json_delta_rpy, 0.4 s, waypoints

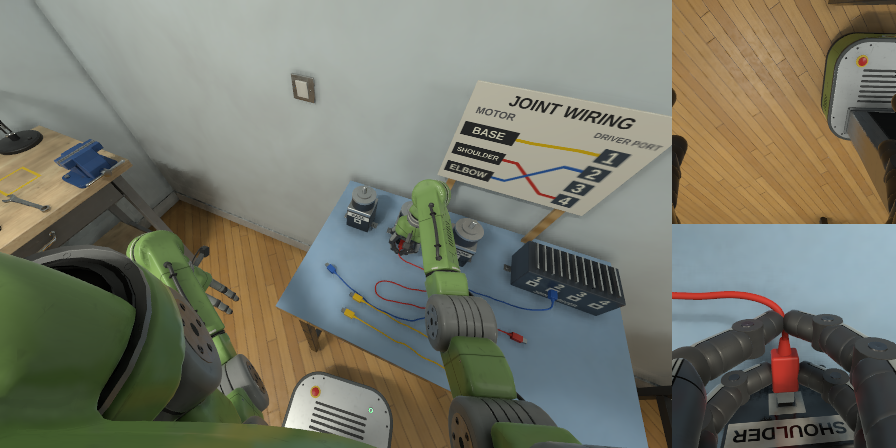R 578 -72 56, -2 9 -100, 15 98 9, 0, tips 18 -7 147, 18 7 147, -18 14 146, -18 -13 146. L 254 432 85, 0 0 -100, 0 -100 0, 126, tips 18 74 147, 18 -74 147, -18 -74 147, -18 74 147. Base. Camera 104 20 777, 57 16 -81, 26 -96 0

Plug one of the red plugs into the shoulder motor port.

{"right": {"position": {"x": 5.7, "y": -0.9, "z": 0.1}, "rotation": {"roll": 0.0, "pitch": -0.2, "yaw": -0.1}, "thumb": {"thumb_x": 0.0, "thumb_y": 29.3, "thumb_z": -19.4}, "index": {"index_x": 0.0, "index_y": -40.8, "index_z": -30.6}, "middle": {"middle_x": 0.0, "middle_y": -38.2, "middle_z": -24.4}, "ring": {"ring_x": 0.0, "ring_y": 37.5, "ring_z": -24.1}}, "left": {"position": {"x": -0.3, "y": 0.2, "z": 0.0}, "rotation": {"roll": 0.1, "pitch": 0.0, "yaw": 0.0}}}
